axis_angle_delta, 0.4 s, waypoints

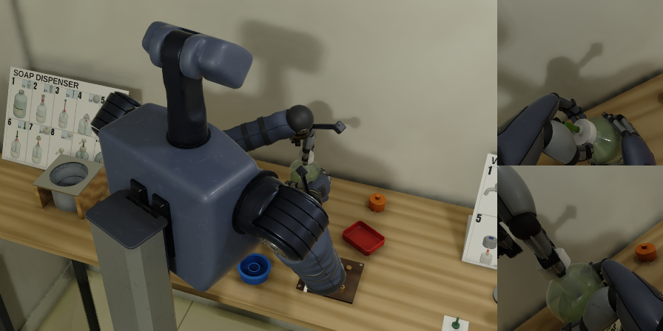R 604 142 944, 31 85 -42, 94 -34 0, 87, tips 15 -3 124, 21 103 125, 4 96 126, -13 98 122, -28 93 108. L 603 136 1036, 0 0 -100, -85 -52 0, 39, tips 15 -19 125, 24 -73 126, 6 -73 125, -10 -40 66, -22 -39 59. Base. Camera -577 -716 2201, 57 52 -64, 67 -74 -1

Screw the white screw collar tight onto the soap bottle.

right position: 0.0 0.0 0.0; rotation: -0.79 0.60 0.09 0.2; gripper: 7.2; thumb: 0.2 3.4 -0.1; index: 0.0 -1.3 0.3; middle: 0.0 -1.2 -0.1; ring: 0.0 -0.4 0.0; little: 0.0 0.2 -0.1
left position: 0.0 -0.1 -0.1; rotation: -0.02 0.01 -1.00 25.6; gripper: 2.2; thumb: 0.0 -1.7 -0.4; index: -0.1 0.7 -0.2; middle: 0.0 0.7 -0.3; ring: 0.0 0.0 -0.3; little: 0.1 0.0 -0.2
base: 0.0 0.0 0.0
